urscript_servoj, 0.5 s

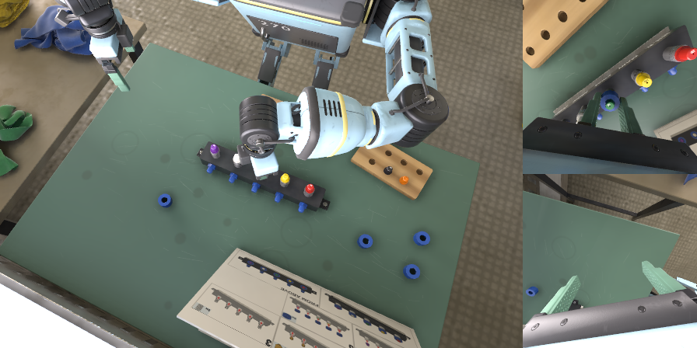R joints 156 68 -99 117 -69 103 -60, 421 -334 991, 0 0 -100, -93 -37 0, 110. L joints 129 17 -82 85 94 -100 -167, 544 51 921, 0 0 -100, 82 57 0, 30. Torso joints 305. Base. Camera 819 156 1628, -34 -13 -93, -32 95 -1
servoj([2.7261, 1.1804, -1.7210, 2.0470, -1.2021, 1.8018, -1.0513]) # right
rq_move(0) # right
servoj([2.2483, 0.2970, -1.4249, 1.4825, 1.6398, -1.7495, -2.9078]) # left
rq_move(184) # left
set_torso([0.305])
set_base([0.000, 0.000, 0.0000])

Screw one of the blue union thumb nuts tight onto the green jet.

servoj([2.2489, 0.2950, -1.4225, 1.4823, 1.6406, -1.7516, -2.9218]) # left
rq_move(150) # left
set_base([0.000, 0.000, 0.0002])
